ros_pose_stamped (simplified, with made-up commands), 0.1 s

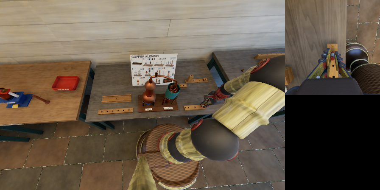R 332 -373 64, 1 0 -100, -100 0 -1, 12. Base. Camera 39 182 873, 47 -3 -88, -6 -100 0
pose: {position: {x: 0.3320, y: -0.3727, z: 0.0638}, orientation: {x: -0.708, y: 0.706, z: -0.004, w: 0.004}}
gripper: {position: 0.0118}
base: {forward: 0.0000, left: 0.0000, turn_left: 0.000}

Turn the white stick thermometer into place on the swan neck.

pose: {position: {x: 0.3319, y: -0.3725, z: 0.0860}, orientation: {x: -0.711, y: 0.703, z: -0.006, w: 0.000}}
gripper: {position: 0.0086}
